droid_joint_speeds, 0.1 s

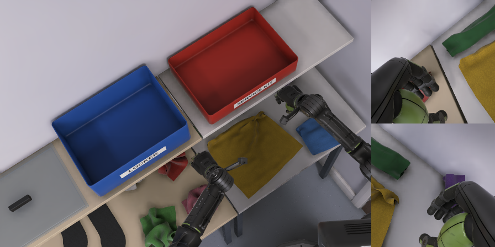R joints 32 25 -18 83 22 -69 15, 604 -280 92, 4 -1 -100, 100 -2 4, 31, tips 15 24 124, 21 70 125, 4 70 125, -12 70 122, -28 72 109. L joints 67 29 -89 90 30 -65 75, 573 91 96, 7 0 -100, -100 1 -7, 32, tips 15 -24 125, 21 -70 125, 4 -70 125, -12 -70 121, -28 -73 109. Torso joints 472. Base. Camera 51 321 1932, 36 -13 -92, -55 -83 -10

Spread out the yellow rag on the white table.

[-0.03, 0.00, 0.00, 0.05, -0.01, -0.02, 0.02, 0.72, 0.003, 0.045, -0.002, -0.003, -0.035, 0.000, 0.001, -0.042, 0.001, -0.004, -0.040, -0.003, 0.003, -0.036, -0.005, -0.01, 0.01, 0.00, 0.04, -0.02, -0.03, 0.02, 0.68, -0.001, -0.015, -0.002, -0.001, 0.012, 0.001, 0.000, 0.012, -0.001, 0.000, 0.031, 0.000, -0.005, 0.039, -0.002, 0.000, 0.000, 0.000, 0.00]
